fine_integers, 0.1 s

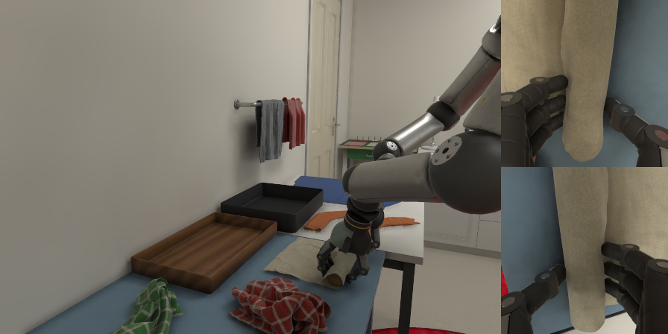R 436 -101 27, 29 19 -94, 96 -3 29, 37, tips 0 -28 145, 23 26 146, 0 27 147, -23 25 147. L 443 49 27, 28 -20 -94, -96 3 -29, 37, tips 0 28 145, 23 -26 147, 0 -26 146, -23 -24 146. Camera 283 869 448, 43 -88 -19, -90 -44 0
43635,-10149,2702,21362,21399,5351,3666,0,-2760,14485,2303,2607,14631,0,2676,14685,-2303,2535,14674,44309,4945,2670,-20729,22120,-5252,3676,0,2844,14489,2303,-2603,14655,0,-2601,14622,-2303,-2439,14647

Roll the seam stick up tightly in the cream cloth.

43867,-10187,2776,21357,21378,5336,2186,0,-601,13727,2303,1605,14431,0,1535,14389,-2303,1392,14314,44610,4952,2698,-20725,22091,-5247,2201,0,541,13689,2303,-1402,14354,0,-1511,14328,-2303,-1270,14316
